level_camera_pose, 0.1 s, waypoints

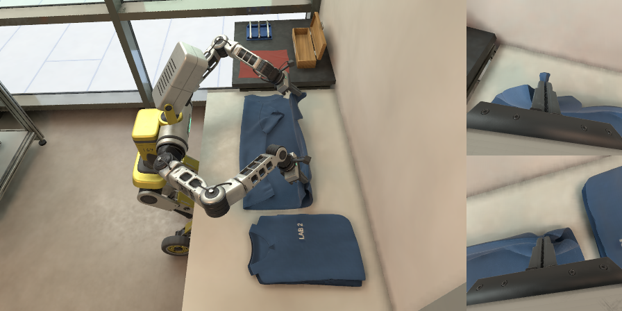R 221 1073 716, 58 82 -2, -3 0 -100, 2. L 243 989 1145, 75 67 -3, -3 0 -100, 3. Base. Camera 1959, -5 78 62, 100 6 0
R555768429558582498497500400002 L561747536575567497497500400003 B500500500

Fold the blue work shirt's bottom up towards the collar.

R550770429561579498498500400000 L548750536570572497497499400000
